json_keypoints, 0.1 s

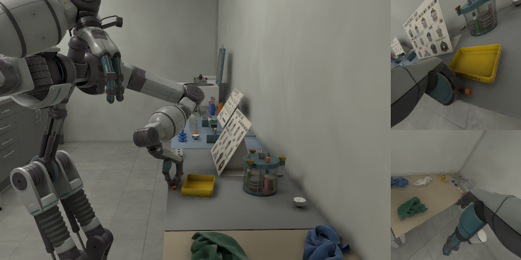R 460 -386 1298, -1 1 -100, 75 -66 -1, 119, tips 21 -14 152, 30 130 154, 6 130 155. L 428 162 825, 2 1 -100, -53 -85 -2, 5, tips 22 -43 153, 34 -69 154, 9 -69 155. Base. Camera 953 -1176 1417, -29 93 -24, 95 30 1
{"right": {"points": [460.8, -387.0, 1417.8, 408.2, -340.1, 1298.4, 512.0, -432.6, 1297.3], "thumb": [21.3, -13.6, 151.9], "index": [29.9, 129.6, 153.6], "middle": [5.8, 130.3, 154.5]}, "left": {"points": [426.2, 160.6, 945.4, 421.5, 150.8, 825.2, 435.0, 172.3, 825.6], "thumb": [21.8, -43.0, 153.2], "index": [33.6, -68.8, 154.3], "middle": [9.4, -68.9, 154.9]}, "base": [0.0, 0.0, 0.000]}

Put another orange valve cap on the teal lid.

{"right": {"points": [460.7, -387.2, 1418.0, 408.1, -340.3, 1298.5, 511.9, -432.7, 1297.4], "thumb": [21.2, -13.5, 151.9], "index": [30.0, 129.5, 153.6], "middle": [5.7, 130.2, 154.5]}, "left": {"points": [438.7, 164.3, 972.4, 435.4, 156.8, 852.3, 446.1, 173.7, 852.6], "thumb": [21.8, -51.9, 150.5], "index": [32.8, -65.0, 152.9], "middle": [8.9, -63.9, 152.8]}}
